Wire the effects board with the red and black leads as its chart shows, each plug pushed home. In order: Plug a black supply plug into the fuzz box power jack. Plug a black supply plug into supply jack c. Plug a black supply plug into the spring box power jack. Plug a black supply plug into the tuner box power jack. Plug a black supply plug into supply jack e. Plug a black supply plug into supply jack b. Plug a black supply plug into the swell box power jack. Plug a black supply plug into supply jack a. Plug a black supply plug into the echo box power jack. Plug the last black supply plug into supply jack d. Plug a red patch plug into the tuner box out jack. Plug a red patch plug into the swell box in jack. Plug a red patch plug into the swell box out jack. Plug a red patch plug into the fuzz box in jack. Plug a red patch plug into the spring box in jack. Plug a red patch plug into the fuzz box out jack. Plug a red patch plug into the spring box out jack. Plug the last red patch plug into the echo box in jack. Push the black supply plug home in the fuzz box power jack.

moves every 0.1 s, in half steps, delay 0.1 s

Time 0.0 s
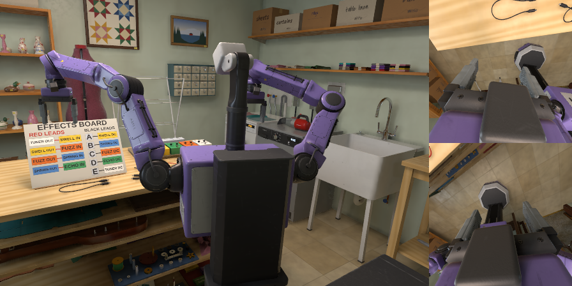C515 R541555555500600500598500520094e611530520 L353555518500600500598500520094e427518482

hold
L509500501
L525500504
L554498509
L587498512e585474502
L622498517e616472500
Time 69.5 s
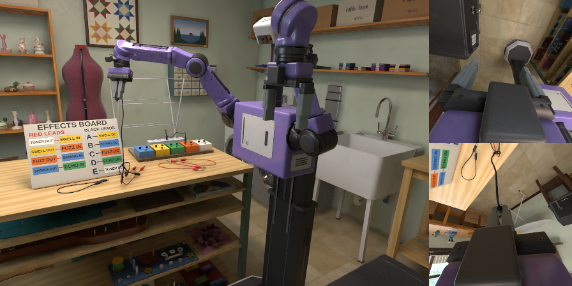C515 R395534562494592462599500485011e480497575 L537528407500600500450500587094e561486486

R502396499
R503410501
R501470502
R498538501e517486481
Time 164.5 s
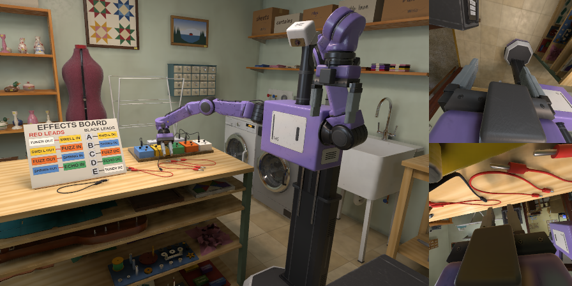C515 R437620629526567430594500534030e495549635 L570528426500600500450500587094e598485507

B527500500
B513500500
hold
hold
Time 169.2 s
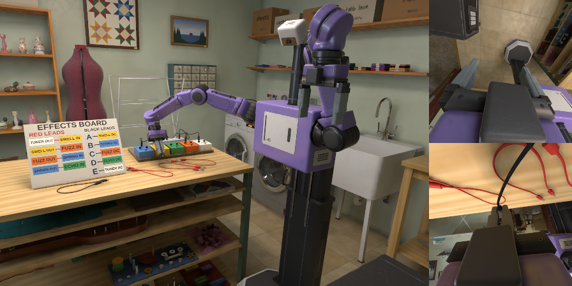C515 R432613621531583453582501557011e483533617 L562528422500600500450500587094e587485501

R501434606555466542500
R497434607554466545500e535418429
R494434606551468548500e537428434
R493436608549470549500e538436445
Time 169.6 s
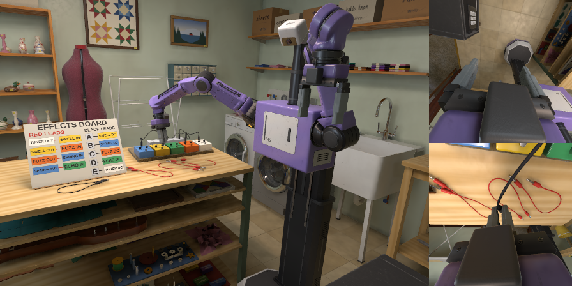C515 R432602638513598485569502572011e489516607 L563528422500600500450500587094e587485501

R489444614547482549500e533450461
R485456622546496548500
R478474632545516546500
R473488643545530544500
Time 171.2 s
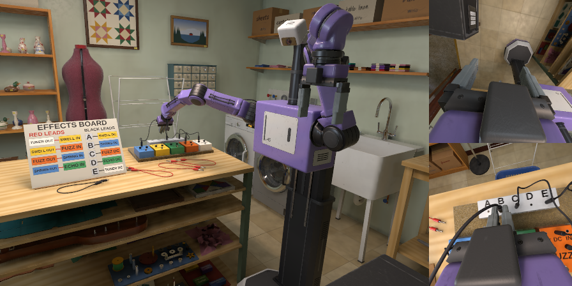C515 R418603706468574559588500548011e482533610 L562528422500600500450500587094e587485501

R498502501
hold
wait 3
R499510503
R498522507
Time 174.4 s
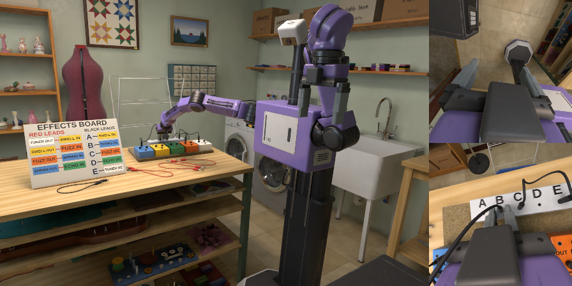C515 R416616708468574559588500548021e481542615 L563528422500600500450500587094e587485501

R506490492
R510474480
R516454467497500499500
R523436450490498495500
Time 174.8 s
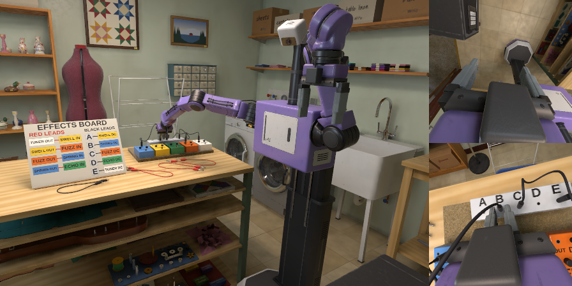C515 R417614707468574559588500548020e481539613 L562528422500600500451500587094e587485501

R528420433482494489500e519416457
R527420414473486484500
R523430397467474480500
R519452379464462475503
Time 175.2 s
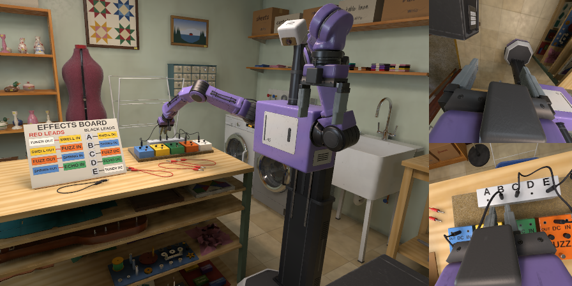C515 R421602697469580551586500551020e484526606 L562528422500600500450500587094e587485501

R514474364463450473500
R513490354465442468500
R511496350467438467500
R515498347470436464504e521470482
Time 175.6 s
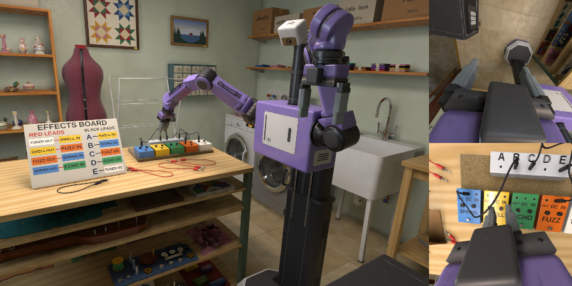C515 R424596675473592527570500571023e491512604 L563528422500600500450500587094e587485501

R515496349474436460500
R518498350479436459500
R518496352483436457500
R520496356487436456503
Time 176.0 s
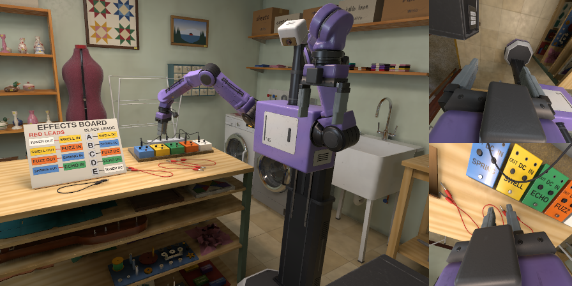C515 R427596650488599505540500592027e495507600 L563528422500600500450500587094e587485501

R521494359488436453500e491512461
R521494366494436453500
R519494373499436454500
R518494380503436454500
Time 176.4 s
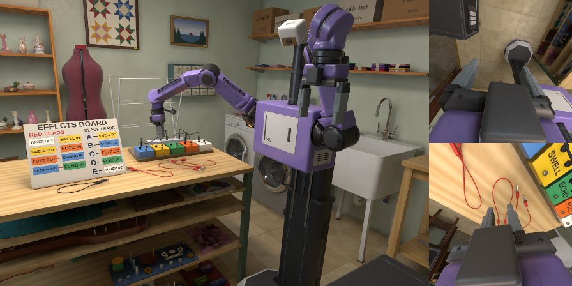C515 R431595626514599500503500600030e494508593 L563528422500600500450500587094e587485501

R518492386507436453500
R515490391511438454500
R514490394515438457500
R511490397518438460500
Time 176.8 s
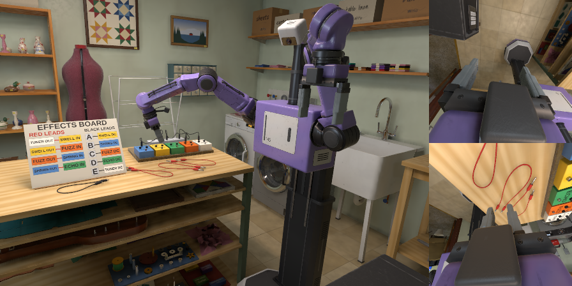C515 R434593606537592514466499594030e492514585 L562528422500600500450500587094e587485501

R511490399523436462500
R509488404526440466500
R508490413526446470500
R505492428522456478500
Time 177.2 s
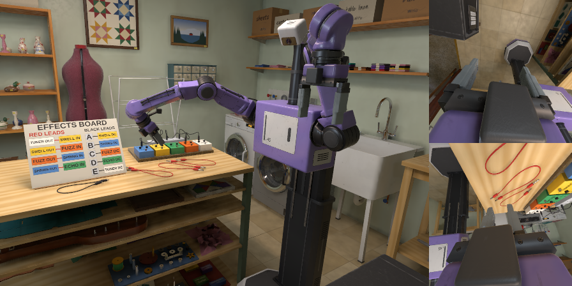C515 R436592589546579541434500575030e491522573 L562528422500600500450500587094e587485501

R501494449516468484500
R500496470509480490500
hold
R501500496
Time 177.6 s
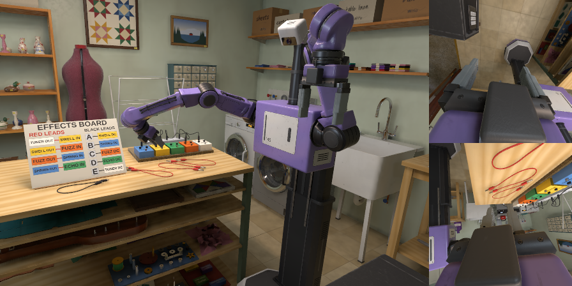C515 R437590579543568559419500559030e491529566 L562528422500600500450500587094e587485501

hold
hold
B503500500
B511500500
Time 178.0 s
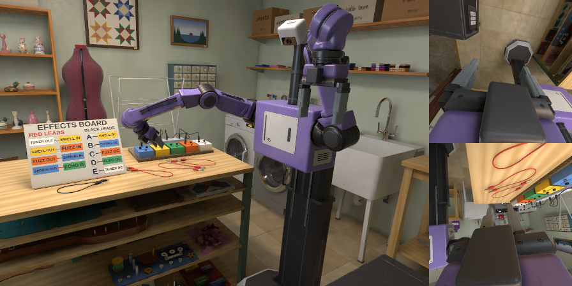C515 R437590578543567560418501558030e492530565 L562528422500600500450500587094e587485501

B522500500
R495504498502500499500 B534500500
B545500500
B555500499
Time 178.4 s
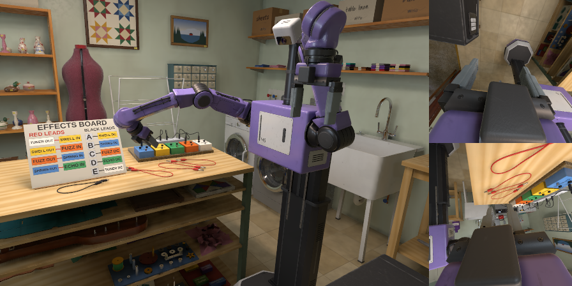C515 R429590573543568560418500558030e484529561 L554527417500600500450500587094e580485497

B561500499
R497500499 B566500500
B568500500
B568500500
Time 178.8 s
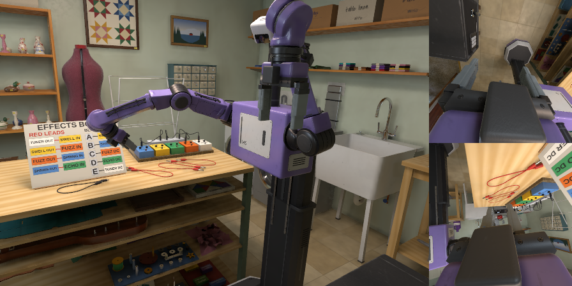C515 R405590560543567561418500558030e463530549 L531528404500600500451500587094e558485485

B565500500
B560500500
B553500499
B544500499
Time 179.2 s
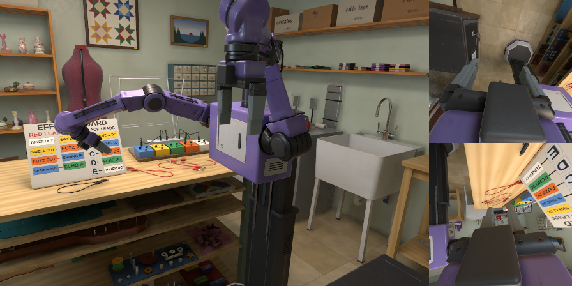C515 R382591546543567561418500558030e439530535 L507528390500600500451500587094e535485471

B534500500
B522500500
B510500500
hold
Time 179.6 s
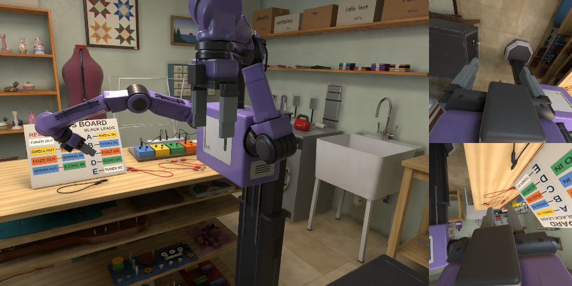C515 R370591540543567561418500558030e426530528 L495528384501600500451500587094e521485464

hold
hold
hold
hold
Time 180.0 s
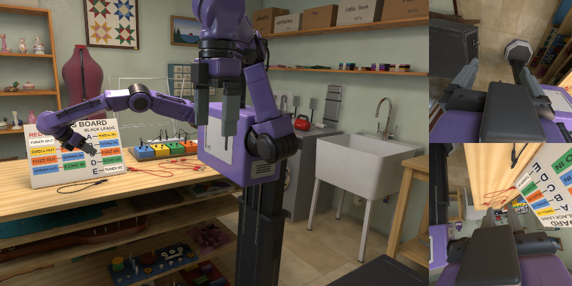C515 R371590541543567560418500558030e425530528 L497527385500600500451500587094e521485464

hold
hold
hold
R499508504
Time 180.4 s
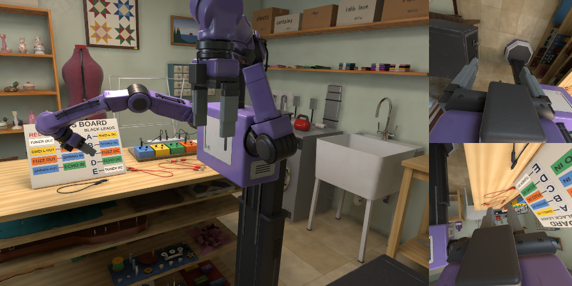C515 R371590541543567560418500558030e425530528 L496528384500600500451500587094e521485464

R494522508
R489546518
R484566527
R481586536
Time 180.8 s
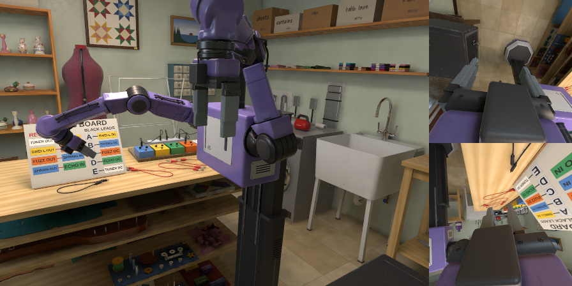C515 R370595542543567560418500558030e424532528 L496528384500600500451500587094e521485464

R478598541
R478598541501498502500
R479588537
R484568527
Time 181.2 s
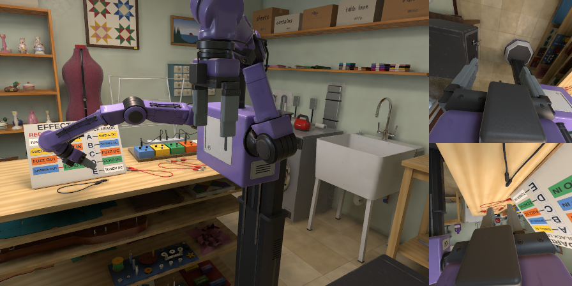C515 R366611549543567561418500558030e420543532 L496528384500600500451500587094e521485464

R489546518
R495526510
hold
hold
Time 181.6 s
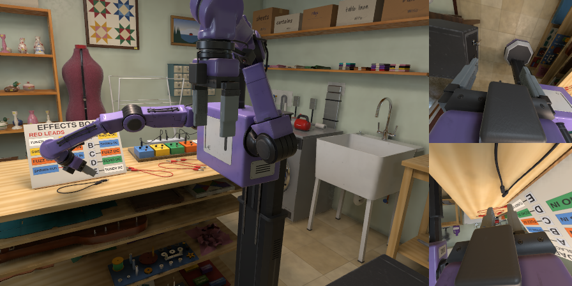C515 R365618552542567561418500557030e418551535 L496528384500600500451500587094e521485464

hold
hold
R501504504500500500491
R503512509500502500500
R507526521500504500500
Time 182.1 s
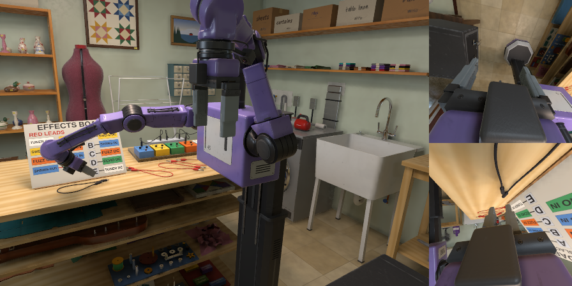C515 R365619553542567561418500557021e418551535 L496528384500600500451500587094e521485464

R510538528
R511548532500504500500
R510552530500504500500
R510548524500504500500
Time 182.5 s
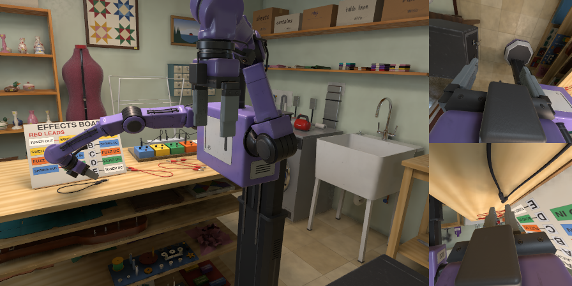C515 R366626557544567560419500559021e417553536 L496528384500600500451500587094e521485464

R508540516
R505528509
R504518505
R501510502
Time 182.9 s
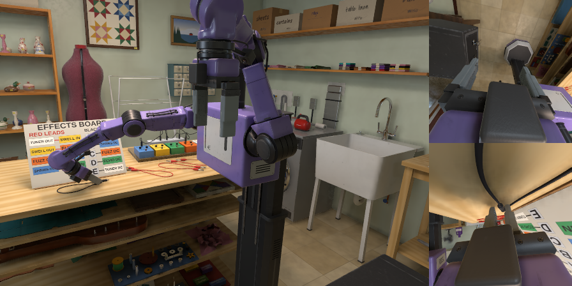C515 R367632560545567559420500560021e417557537 L496528384500600500451500587094e521485464

hold
hold
hold
R500500500500500500479
hold
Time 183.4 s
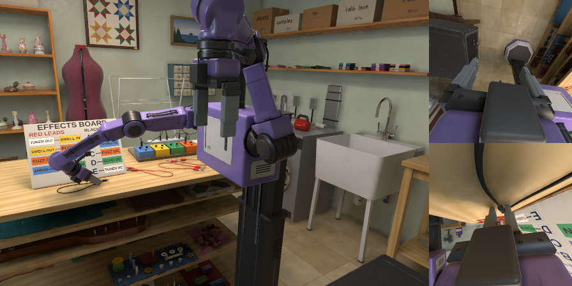C515 R368633560545567559420500560021e417558538 L496528384500600500451500587094e521485464

hold
hold
hold
R500490500
R500478500
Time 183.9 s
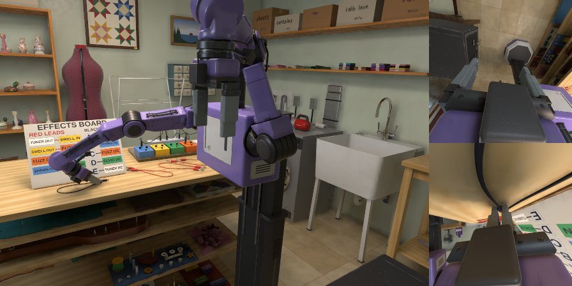C515 R368633560545567559420500560011e417558538 L496528384500600500451500587094e521485464

R499456496498506501500
R502438493498512501500
R502420487497526503500
R504412482495540504500
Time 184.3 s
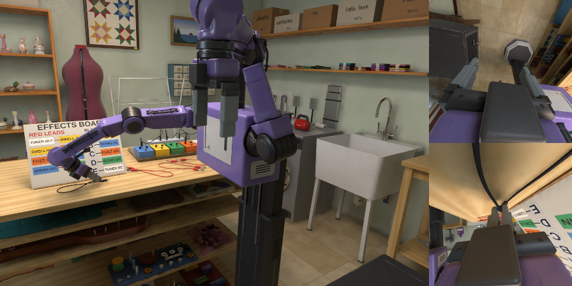C515 R367627560546568558422500562011e417553537 L496528384500600500451500587094e521485464

R503412473494558506500
R502414470493570509500
R501416466493576511500
R498416465494578513500
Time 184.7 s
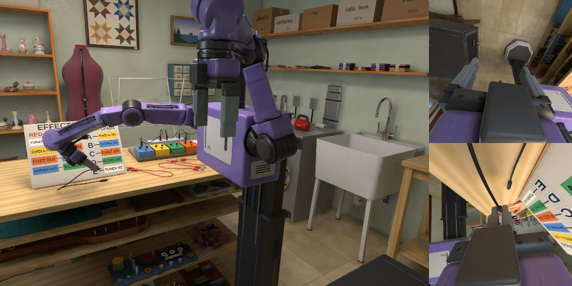C515 R368613555557571540443499582011e415546543 L496528384500600500451500587094e521485464

R498416463496580512500
R498416463496580512500
R495416461498580513500
R493416462498580513500
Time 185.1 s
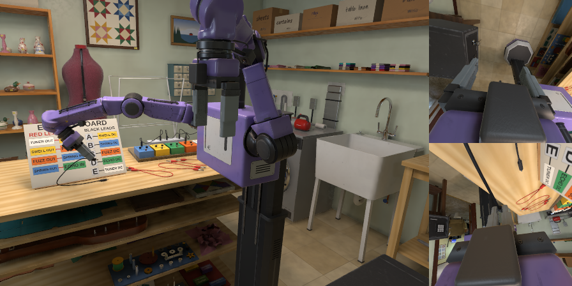C515 R367598549563577510486499599011e415539551 L496528384500600500451500587094e521485464

R491416463502580512500e529414517
R489418463502578512500e535414509
R489418463505578513500
R488416466506578513500
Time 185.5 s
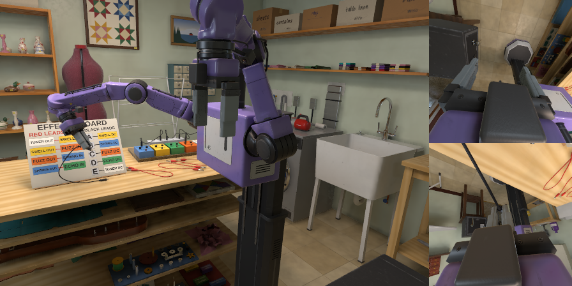C515 R366584543555582482532499595011e419524555 L496528385500600500451500587094e521485464

R487416469508578512500
R486416471510578509500
R486416471510578509500
R485416474511578509500e562436470
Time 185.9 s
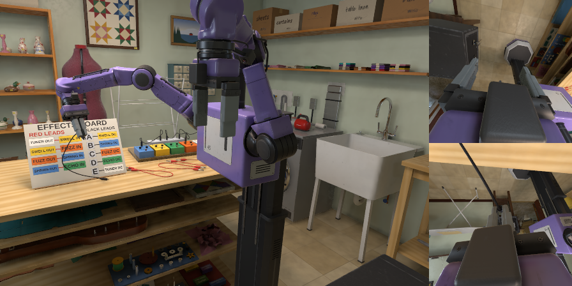C515 R364570537535586464571500570011e427509554 L496528384500600500451500587094e521485464

R486416473513578506500e561444462
R487416475515578506500e560454458
R487416475514578504500e556462459
R488416477513578502500e552470461
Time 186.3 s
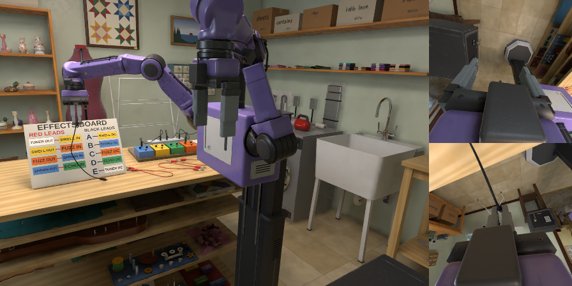C515 R362556532513590459595499530011e438499549 L496528384500600500451500587094e521485464

R488418479513578500500e546478461
R488418479513576500500e537484462
R489424481512570498500
R492432484512562498500
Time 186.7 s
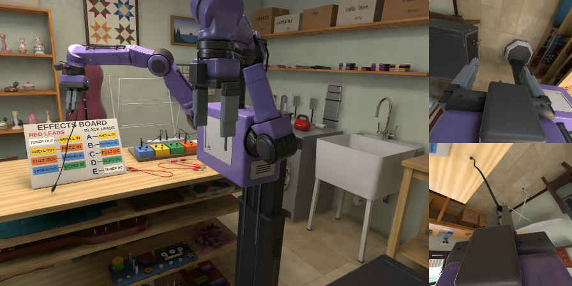C515 R360542529495593465599500484011e446495543 L496528384500600500451500587094e521485464

R494450487509548497500
R495466493506534498500
R497482497
hold
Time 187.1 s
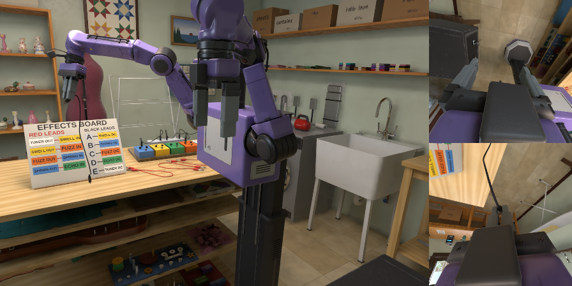C515 R359532526487595473590500456011e449494539 L496528384500600500451500587094e521485464

R500498500500502500500
hold
hold
hold
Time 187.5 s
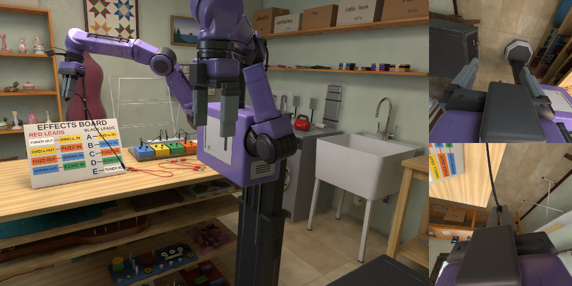C515 R358531526485595474587500451011e449494539 L496528384500600500451500587094e521485464

hold
B496500500
B487500500
B476500500
